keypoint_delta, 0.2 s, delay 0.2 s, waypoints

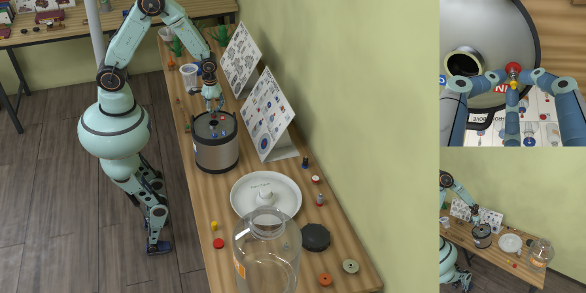R -103 1210 1574, 0 100 0, 31 0 95, 17, tips 0 -17 146, 14 9 146, -14 7 146. Base. Camera 1460, -4 67 74, 100 6 0

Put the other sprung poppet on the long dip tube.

R500478500499500496501500504t500499500i500501500m499500500 B500500500
